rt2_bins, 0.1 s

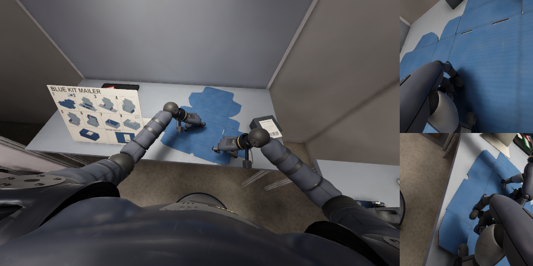R 382 -71 49, -1 -9 -100, 18 98 -9, 29, tips 15 17 106, 16 78 107, 6 44 74, -10 40 66, -22 39 60. L 535 109 0, 1 0 -100, -41 91 0, 31, tips 15 -16 107, 16 -79 108, 6 -43 74, -10 -40 66, -21 -39 60. Base. Camera 116 11 670, 51 8 -86, 16 -99 0

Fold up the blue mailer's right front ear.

0 127 124 121 141 126 128 175 128 128 128 128 128 128 128 128 128 128 128 128 128 128 128 128 128 128 128 128 128 172 128 128 128 128 128 128 128 128 128 128 128 128 128 128 128 128 128 128
